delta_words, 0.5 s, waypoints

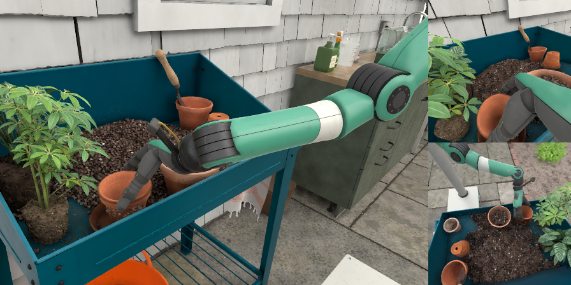R -153 421 617, -64 76 -8, -10 2 99, 118, tips 22 -13 152, 30 128 154, 5 123 154. Camera 1300, 4 44 90, 100 -9 0

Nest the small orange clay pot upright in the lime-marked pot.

R right 28 up 48 away 40 tipaway 9 ccw 7 tipright 9 open 1t500494497i500507497m501512498
